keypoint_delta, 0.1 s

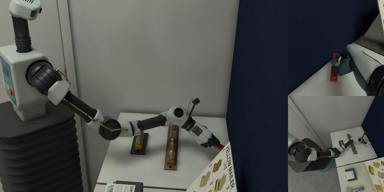R 317 990 1370, 65 69 31, 43 -1 -90, 9, tips 14 29 124, 16 62 125, 7 44 69, -10 40 61, -21 40 55. Base. Camera 1081, -1 48 88, 100 1 0

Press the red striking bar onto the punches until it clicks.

R492462498495500502490501520t503516496i502484495m500500497r500500497l501500499 B500500500
